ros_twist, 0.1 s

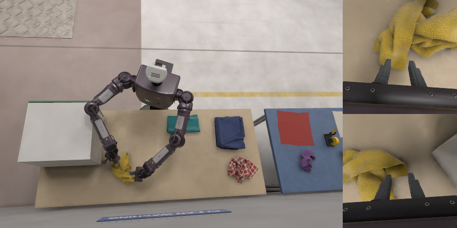R 611 -180 920, 35 -1 -94, -22 -97 -7, 33. L 658 14 889, 16 -44 -88, -97 -23 -7, 35. Base. Camera 717 151 2686, -34 0 -94, -27 96 10

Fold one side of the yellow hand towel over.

right_twist: {linear: {x: 0.006, y: -0.001, z: -0.039}, angular: {x: -0.05, y: 0.04, z: 0.00}}
right_gripper: {position: 0.033}
left_twist: {linear: {x: 0.004, y: -0.006, z: -0.030}, angular: {x: 0.00, y: 0.00, z: 0.00}}
left_gripper: {position: 0.035}
cmd_vel: {linear: {x: 0.000, y: 0.000}, angular: {z: 0.00}}
